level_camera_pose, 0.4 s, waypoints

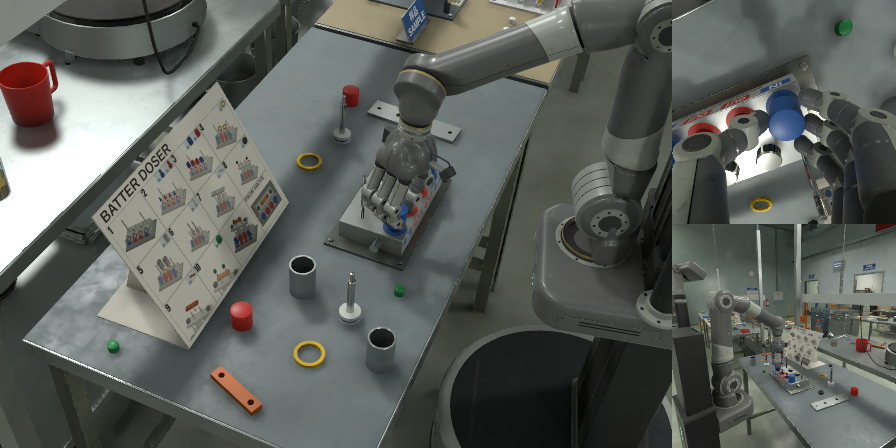R 154 1097 1201, -8 100 -6, -74 -10 -66, 35, tips 0 -28 176, 30 23 177, 0 31 178, -30 24 177. Base. Camera 2017, 2 69 72, 100 -3 0
R538774550492600494426490434035t500500500i500500500m500500500r500500500 B500500500

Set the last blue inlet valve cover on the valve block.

R538777550492599494426490434019t500504499m500492498r500499500
